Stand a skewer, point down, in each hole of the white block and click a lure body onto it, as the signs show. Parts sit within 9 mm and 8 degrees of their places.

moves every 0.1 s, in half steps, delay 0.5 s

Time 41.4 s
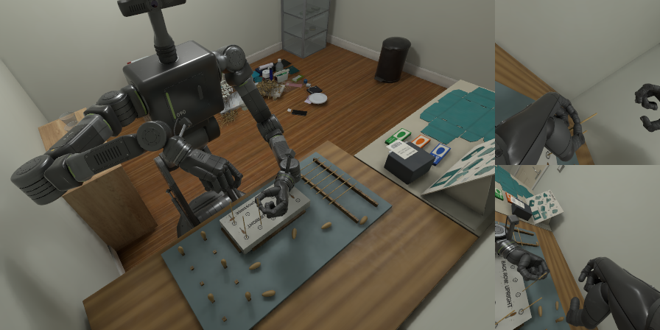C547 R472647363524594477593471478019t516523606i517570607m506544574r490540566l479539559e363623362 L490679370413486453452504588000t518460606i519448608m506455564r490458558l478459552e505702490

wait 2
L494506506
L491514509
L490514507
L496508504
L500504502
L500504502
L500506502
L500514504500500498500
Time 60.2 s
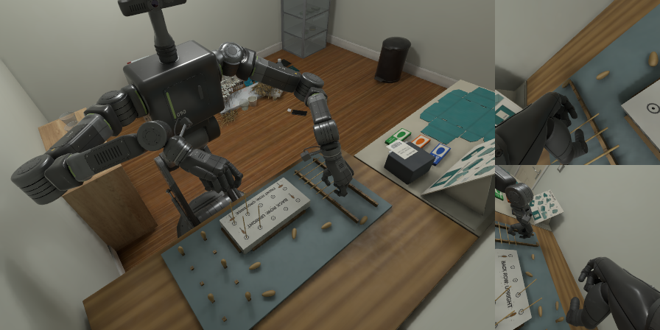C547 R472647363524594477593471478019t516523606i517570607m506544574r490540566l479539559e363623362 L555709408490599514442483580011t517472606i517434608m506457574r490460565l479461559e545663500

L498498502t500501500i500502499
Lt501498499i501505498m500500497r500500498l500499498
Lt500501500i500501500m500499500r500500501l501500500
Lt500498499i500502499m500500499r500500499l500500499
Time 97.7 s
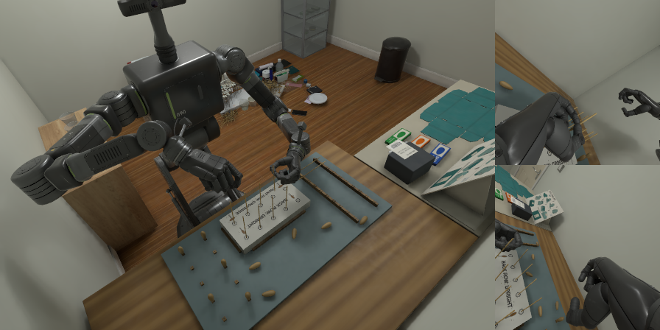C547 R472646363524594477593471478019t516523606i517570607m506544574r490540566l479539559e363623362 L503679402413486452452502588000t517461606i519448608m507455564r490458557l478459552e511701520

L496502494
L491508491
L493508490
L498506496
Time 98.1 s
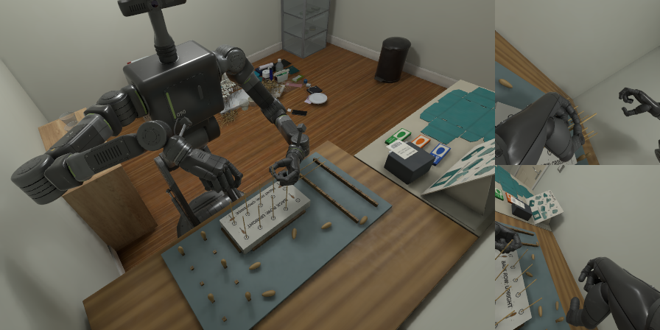C547 R472646363524594477593471478019t516523606i517570607m506544574r490540566l479539559e363623362 L503680402413485453452501588000t517461606i519448608m507455564r490458557l478459552e511701520

L500504500
L500506502
L500508502
L500514504
L498520506496500500500
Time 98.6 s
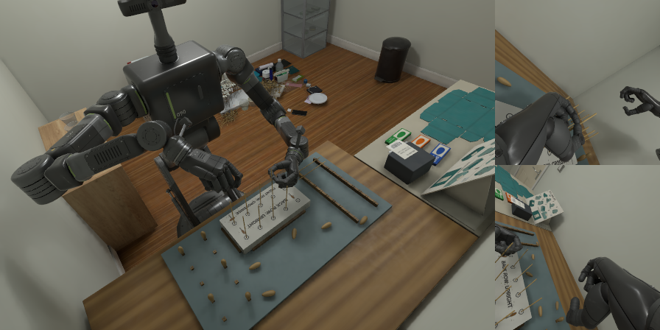C547 R472647363524594477593471478019t516523606i517570607m506544574r490540566l479539559e363623362 L502681400413485453452501588000t517461606i519448608m507455564r490458557l478459552e510702518

L499524510492500499500
L499526508497500490500
L500524504507500481500e521488510
L502514502509500483500
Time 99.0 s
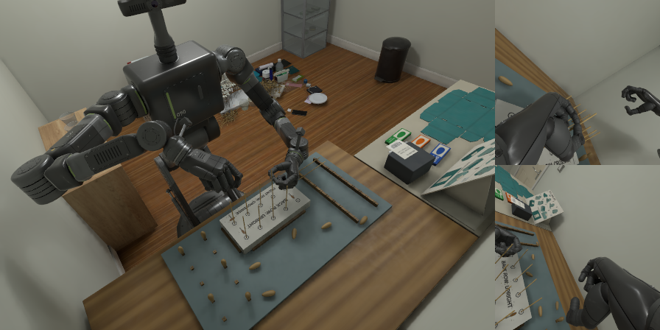C547 R472646363524594477593471478019t516523606i517570607m506544574r490540566l479539559e363623362 L502683400413485453452501588000t517461606i519448608m507455564r490458557l478459552e509702518

hold
hold
hold
Li500503499
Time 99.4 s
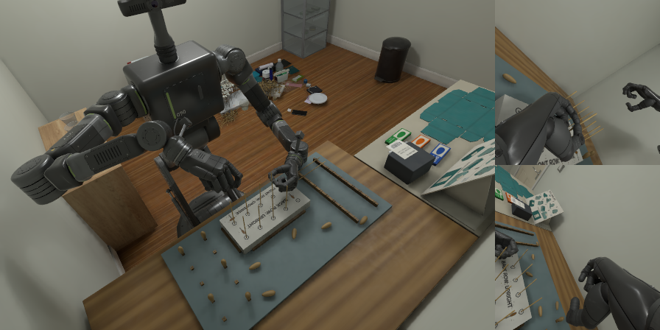C547 R472647363524594477593471478019t516523606i517570607m506544574r490540566l479539559e363623362 L501689401413488453452505588000t517461606i519448608m507455564r490458557l478459552e507703519

L502498502t500499500i500501500
Lt500501500i500499500
L506498506t500502500i500498500
L523492518504500494500t500502500i500497500
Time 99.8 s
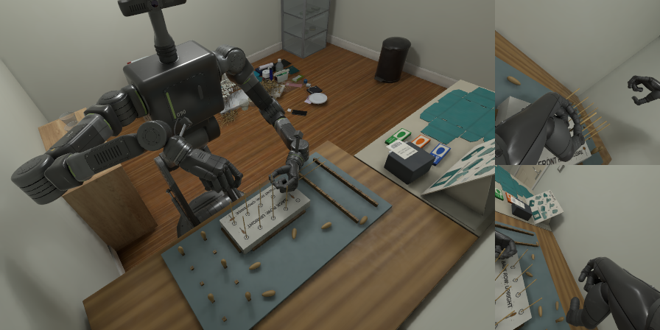C547 R472646363524594477593471478019t516523606i517570607m506544574r490540566l479539559e363623362 L502690401412494453452505588000t517461606i519448608m507455564r490458557l478459552e509702519

L544486531509500487500t500506500i499492500m500500502r500500502l500501502
L555484538515500481500t500511500i499488500m500500506r500500504l500502503
L551490538520500474500t500508500i499490500r500501503l500501502
L541498533524500472500m500500506r500503504l500500502
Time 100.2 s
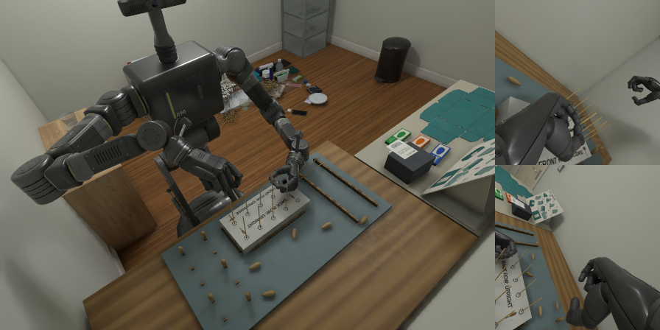C547 R472647363524594477593471478019t516523606i517570607m506544574r490540566l479539559e363623362 L502690402412494453452505588000t517462606i519447608m507455564r490458557l478459552e509702519

L528502526524500470500m500501505r500502504l500500502
L522506522524500470500
L522506520524500468500l500500502
L520508521526500470500r500499501
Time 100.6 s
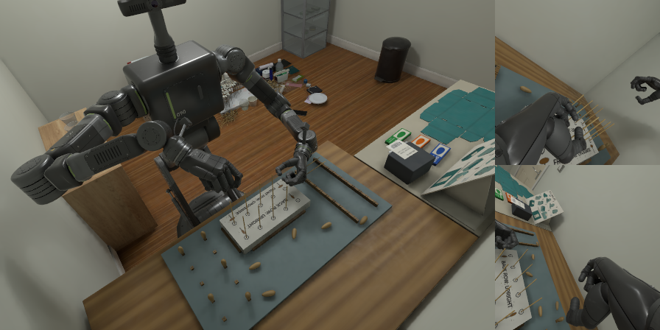C547 R472646363524594477593471478019t516523606i517570607m506544574r490540566l479539559e363623362 L512689408412509453453503588010t517471606i518436608m507456569r490459561l478460555e519694526

L520508521526500470500r500499502l501501503
L520508523524500470500l501501502e537444509
L520508521524500468500
L522508520524500468500
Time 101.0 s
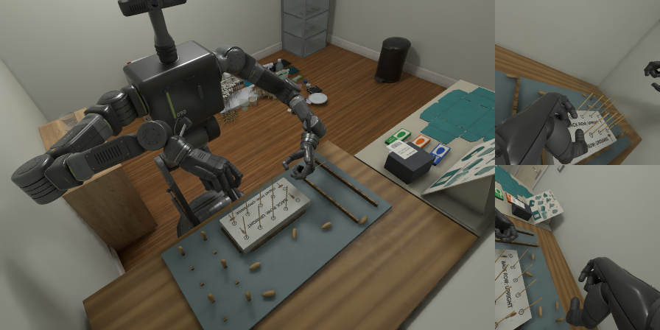C547 R472646363524594477593471478019t516523606i517570607m506544574r490540566l479539559e363623362 L518691413417535456452498588011t517472606i518434608m507457574r490461564l478460557e530682532

L520506521524500470500
L520508521524500470500
L520508521526500468500
L519508519526500468500
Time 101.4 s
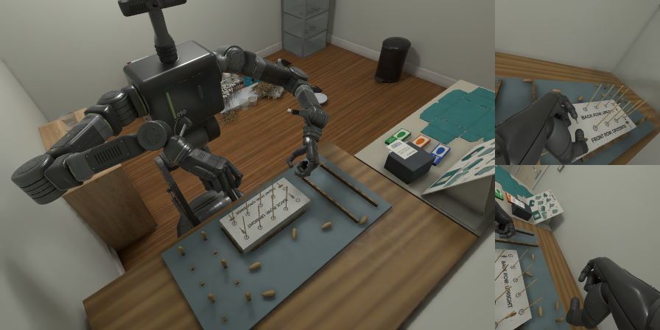C547 R472647364524594477593471478019t516523606i517570607m506544574r490540566l479539559e363623362 L522694418428559464451493587011t517472606i518434608m507457574r490460566l479461560e537671534

L517510519526500470500
L517510519524500470500
L517510519524500470500
L517510519524500470500
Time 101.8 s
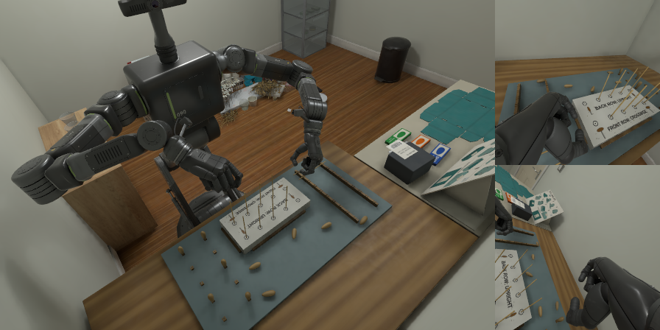C547 R472646364524594477593471478019t516523606i517570607m506544574r490540566l479539559e363623362 L527697422443578476449489585011t517472606i518434608m507457574r490460566l479461560e540665533

L517512519526500470500
L517514519526502468500
L515520517524502470500
L509528511518500477500
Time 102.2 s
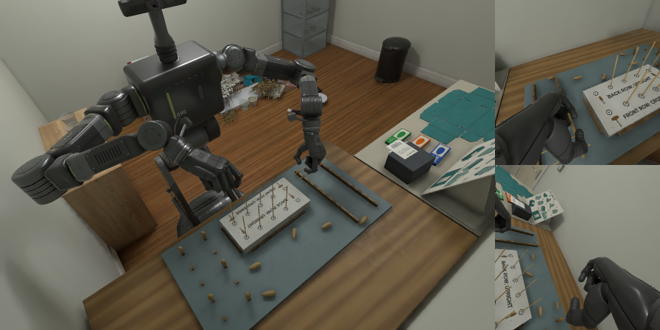C547 R473646364524594477593471478019t516523606i517570607m506544574r490540566l479539559e363623362 L532700427461591490446486583011t517472606i518434608m507457574r490460566l479461560e542663530

L502534506513500483500
L500528502509500489500
L498516502506500494500
L500506500
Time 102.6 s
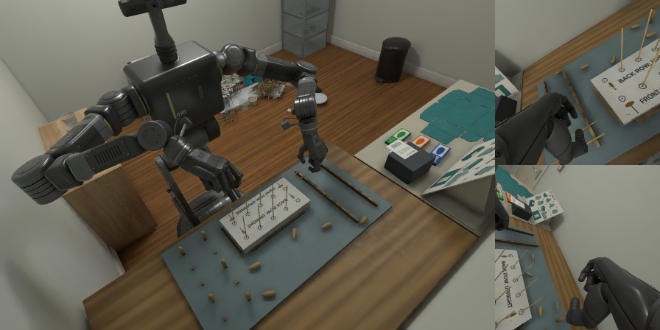C547 R472647363524594477593471478019t516523606i517570607m506544574r490540566l479539559e363623362 L537703431481598507443483581011t517472606i518434608m507457574r490460566l479461560e544664525

hold
hold
hold
L498512502t500495500i500505500
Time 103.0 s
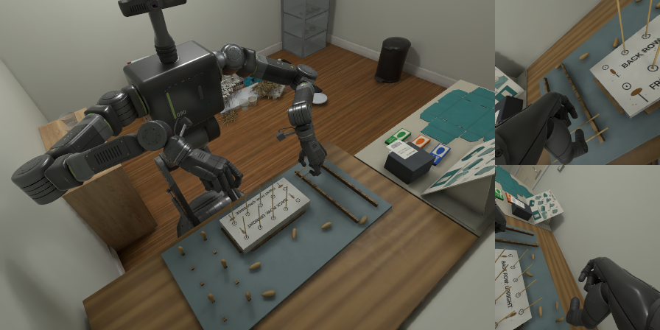C547 R472647363524594477593471478019t516523606i517570607m506544574r490540566l479539559e363623362 L538709432489598514441483579011t517472606i518434608m507457574r490460566l479461560e543666522

L498526502
L498532502i500505500
L498524500t500498500i500503500
L498514500
Lt500499500
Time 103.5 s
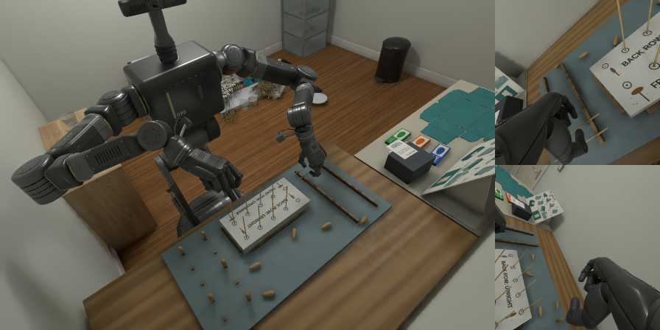C547 R472646363524594477593471478019t516523606i517570607m506544574r490540566l479539559e363623362 L538710432490598514441483579010t517471606i518435608m507457574r490460566l479461560e543667522

Lt500501499i500503498r500500499
Lt501500500i500501500r499500500
Lt500500499i500502499
Lt500499500i500502500
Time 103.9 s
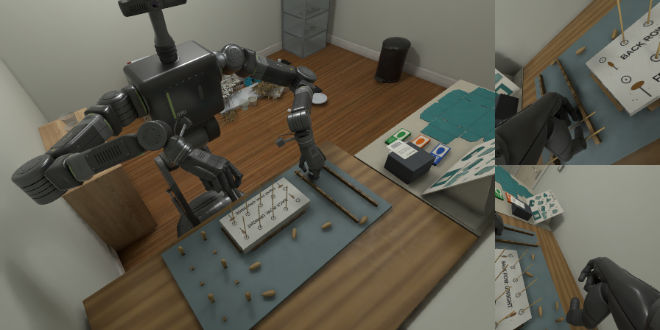C547 R472647363524594477593471478019t516523606i517570607m506544574r490540566l479539559e363623362 L537715432490598514442483579003t517466607i518440608m507457574r490460566l479461560e542669523

Lt500496500i501505500
hold
Lt500496500i501505500
Li500501500
Lt500498500
L498496502t500497500
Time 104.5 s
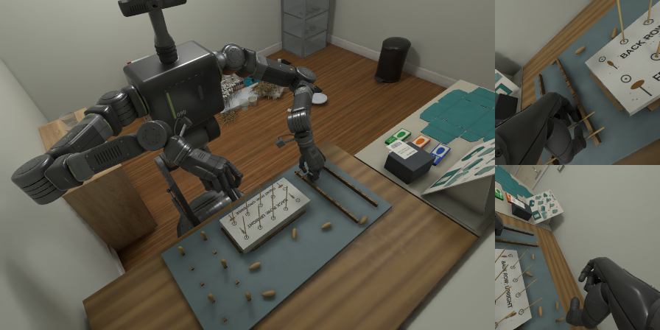C547 R472647363524594477593471478019t516523606i517570607m506544574r490540566l479539559e363623362 L537716432490598514441483579000t518465606i519444608m507457574r490460566l479461560e542669523

L498494502t500496500
L500488502t500500499i500502499
L498482500t500499499i500504498m500500498r500500498l500500498
L500470498496500504500t500499498m500500497r500500497l501500497
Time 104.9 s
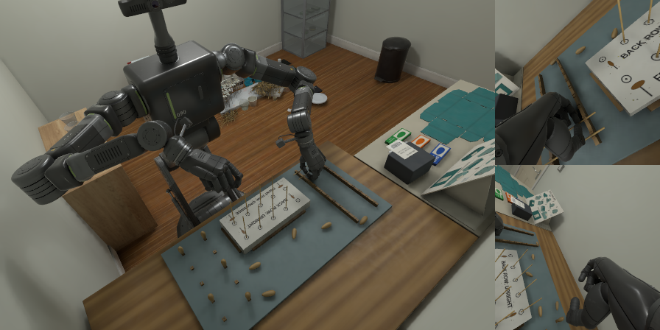C547 R473647363524594477593471478019t516523606i517570607m506544574r490540566l479539559e363623362 L538716432490598514441483579000t518461606i519446608m507457574r490460566l479461560e542669523

L500458494491500513500t501497498i501504498m500500497
L501450490484500521500m500500497r500500497l501499497
L499450484478498528500t500497498m500500497r500500497
L499450480476498530500m500500497l500500498
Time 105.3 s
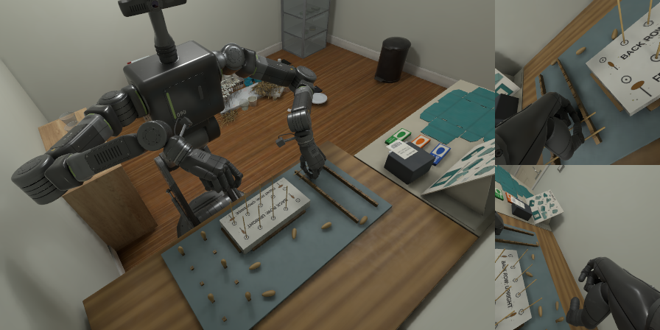C547 R472647363524594477593471478019t516523606i517570607m506544574r490540566l479539559e363623362 L538714432490598514441483579000t518460606i519447608m507457573r490460566l479461559e542668523

L498450478474500532500m500500497r500500497l500500498
L500450476474500532500
L498452476474500532500m500500497r500499498l500499498e501490512
L498452476476498532500
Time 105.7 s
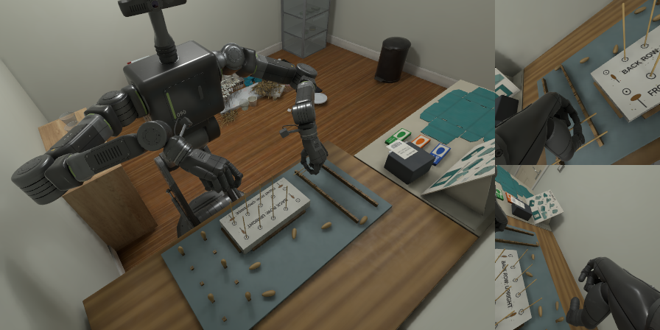C547 R472646363524594477593471478019t516523606i517570607m506544574r490540566l479539559e363623362 L537705429477597504443483581000t518460606i519448608m507457569r490460562l479460555e543665525

L498454478474498532500
L498458476474500532500i500503499m500499499r500499499l500499499
L498464476474500532500
L498468476474500532500
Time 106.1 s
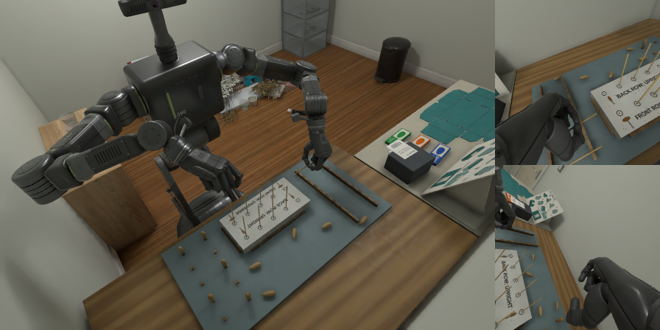C547 R473646364524594477593471478019t516523606i517570607m506544574r490540566l479539559e363623362 L536695424456589488447485583000t518460606i519448608m507457566r490460559l478460553e543663528

L496476476476498532500
L496482476476498532500
L496486476474500532500
L496488476474500532500
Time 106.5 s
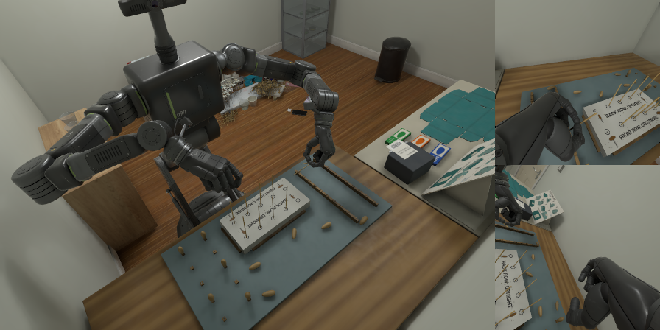C547 R473647364524594477593471478019t516523606i517570607m506544574r490540566l479539559e363623362 L535686418438573473449488585000t518460606i519448608m507456564r490459558l478459552e542664529

L494490476474498532500
L494492476474498532500
L494492476474500532500
L494492474476500532500
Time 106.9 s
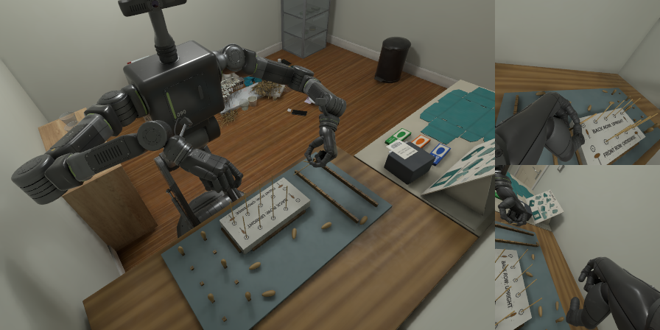C547 R473647363524594477593471478019t516523606i517570607m506544574r490540566l479539559e363623362 L535681413424552462451492587000t518461606i519448608m507456564r490459558l478459552e539671527

L492494475476500532500
L484498471476498530500
L472504468476498528500
L461508467480500526500
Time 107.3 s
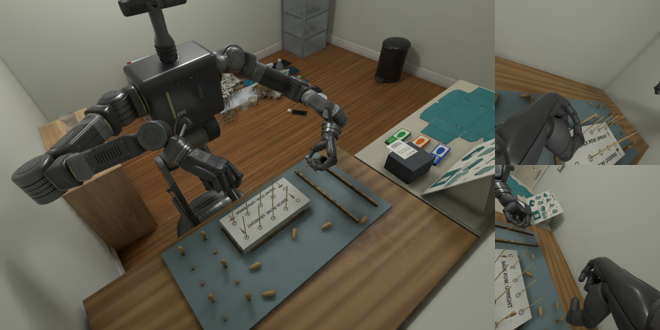C547 R473646363524594477593471478019t516523606i517570607m506544574r490540566l479539559e363623362 L533679408415526455452496588000t518461606i519448608m507456564r490459558l478459552e534681522

L460510469484500521500
L466510476489500515500
L477506486493498509500
L489502493496500504500
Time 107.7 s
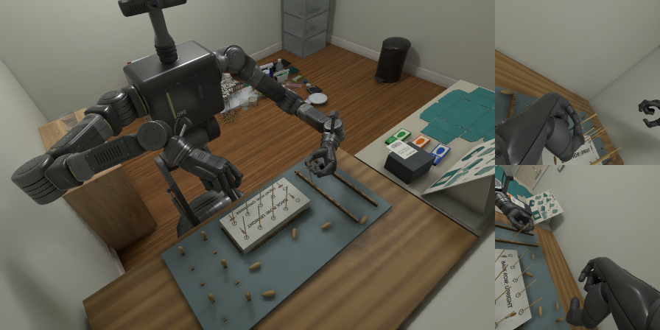C547 R473647363524594477593471478019t516523606i517570607m506544574r490540566l479539559e363623362 L530678402412500452452501588000t518461606i519448608m507456564r490459558l478459552e525691514

L496502498
L498502502500500500500
hold
hold
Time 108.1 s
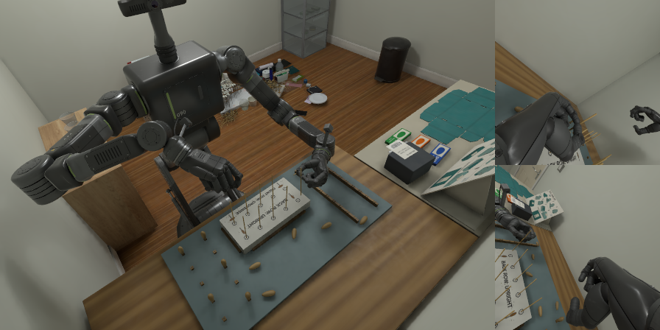C547 R472647363524594477593471478019t516523606i517570607m506544574r490540566l479539559e363623362 L524679396413486452452503587000t518461606i519448608m507456564r490459558l478459552e517698509

hold
L498504498
L494508498
L494508498
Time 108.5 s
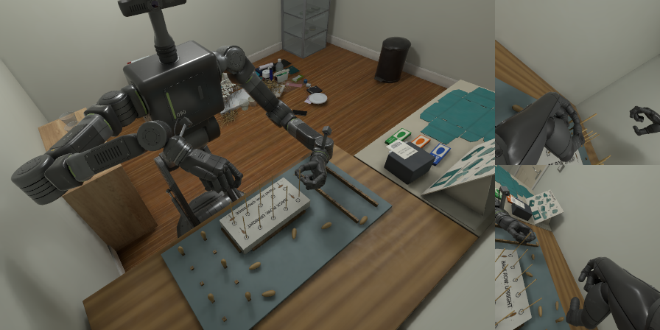C547 R472647363524594477593471478019t516523606i517570607m506544574r490540566l479539559e363623362 L523680396413485452452503587000t518461606i519448608m507456564r490459558l478459552e516698508

L496504500
L500502502
L500504502
L500508502
L498514502
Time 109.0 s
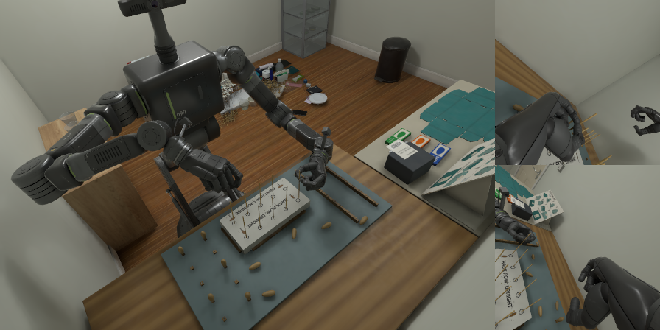C547 R472647363524594477593471478019t516523606i517570607m506544574r490540566l479539559e363623362 L523681396413485452452503587000t518461606i519448608m507456564r490459558l478459552e516699508

L500520502498500502500
L500524504496500502500
L500526504
L500524502
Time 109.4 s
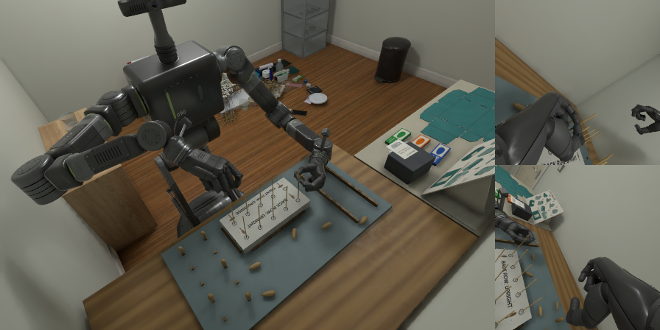C547 R472647363524594477593471478019t516523606i517570607m506544574r490540566l479539559e363623362 L523682396413485452452503587000t518461606i519448608m507456564r490459558l478459552e515699508

L500514502
hold
hold
L498498500
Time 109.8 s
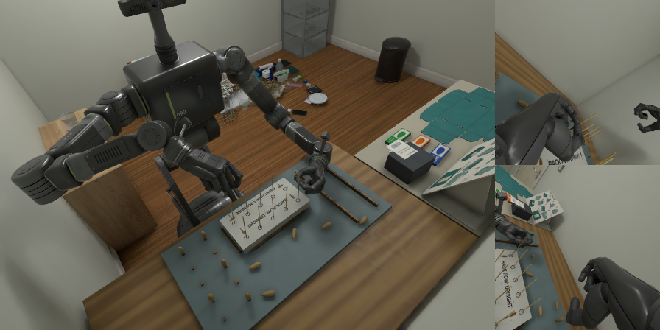C547 R472647363524594477593471478019t516523606i517570607m506544574r490540566l479539559e363623362 L523687396414483453452504587000t518461606i519448608m507456564r490459558l478459552e513701507

hold
Lt500498499i500501499
L502498502t500501500i500501500
L502498504i500499500
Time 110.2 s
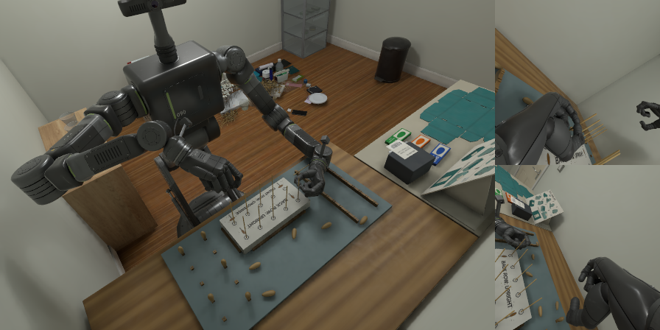C547 R472647363524594477593471478019t516523606i517570607m506544574r490540566l479539559e363623362 L523690396414483453452504587000t518461606i519448608m507456564r490459558l478459552e512701506

L504498504t500502500i500498500
L515494513504500496500t500504500i499494500m500500502r500500501l500501501
L536486527507500489500t500509502i499490500m500502504r500500502l501502503e536476525
L547482541513500483500t500510502i499489500m500501507r500501506l500501502
L543488545520500476500t500507501m500500506l501502503
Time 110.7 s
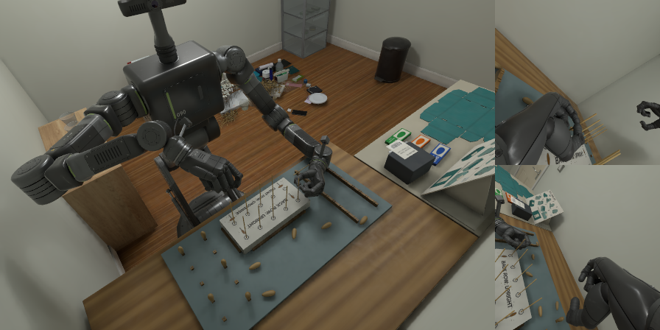C547 R472647363524594477593471478019t516523606i517570607m506544574r490540566l479539559e363623362 L523690396414483453452504587000t518461606i519448608m507456564r490459558l478459552e512701506

L527496542524500470500t500503499m499499505r500501504l501501505
L513502537524500468500m499500503r500500502
L501506534526502468500m500500502r500500502
L497508534526502468500
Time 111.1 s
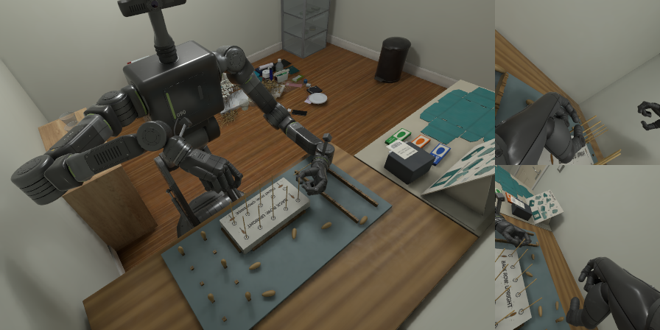C547 R472646363524594477593471478019t516523606i517570607m506544574r490540566l479539559e363623362 L528689399413489452452503587004t518467607i518440608m507457567r490459559l478460554e518697510

L498504532526500466500m500500501
L496506532526500466500
L498506532526502466500
L496508532526502468500
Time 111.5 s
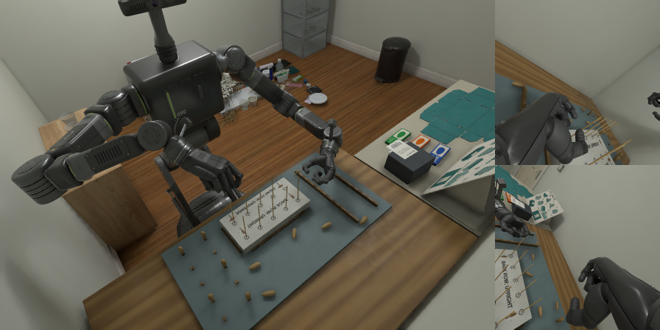C547 R473647363524594477593471478019t516523606i517570607m506544574r490540566l479539559e363623362 L533689407413514452452499588011t517472606i518434608m506457573r490460565l479461559e527689521

L496508530526502468500
L496506530526500468500
L496508530526500468500
L496508530526500468500
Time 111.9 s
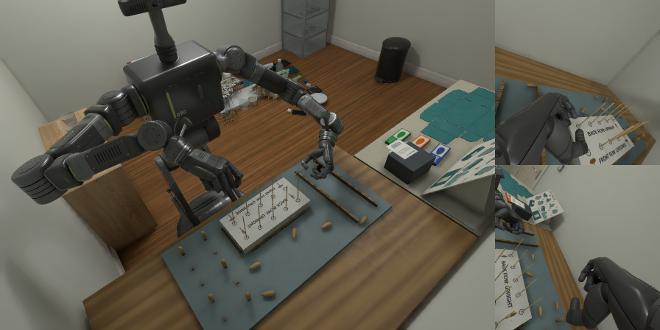C547 R473647363524594477593471478019t516523606i517570607m506544574r490540566l479539559e363623362 L533692414420542458451494587011t518472606i518434608m506457574r490460566l479461559e533679529

L494508529526502466500
L494508529526502466500
L494510529526502468500
L496510528526500468500
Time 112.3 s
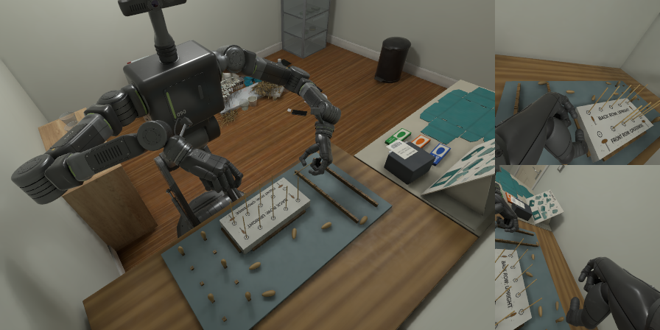C547 R473647363524594477593471478019t516523606i517570607m506544574r490540566l479539559e363623362 L533695421432565468450489586011t518472606i518434608m506457574r490460566l479461559e538669534

L494510529526500468500
L494510529526502468500
L494512529526502468500
L494516527524502468500
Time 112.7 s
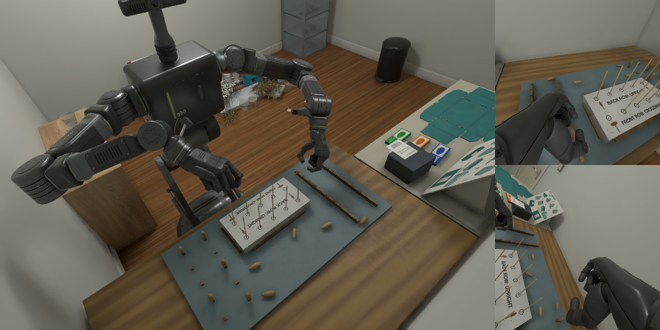C547 R473646364524594477593471478019t516523606i517570607m506544574r490540566l479539559e363623362 L533698427449584482447486584011t518472606i518434608m506457574r490460566l479461559e541664535

L494524521522500470500
L495532512518500479500
L494532504513500485500
L498524502507502491500
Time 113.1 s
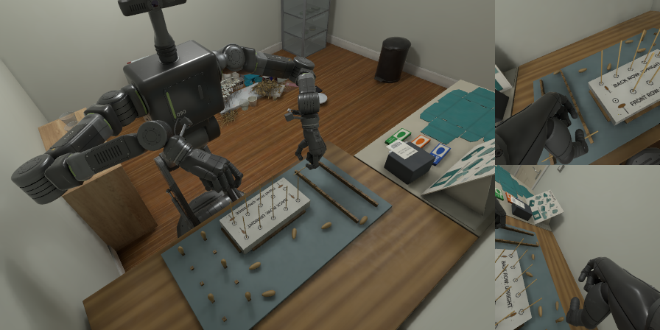C547 R472646364524594477593471478019t516523606i517570607m506544574r490540566l479539559e363623362 L533701434469595498445484582011t518472606i518434608m506457574r490460566l479461559e542662532

L498512502
L498504502502500498500
hold
L498498500500500500500
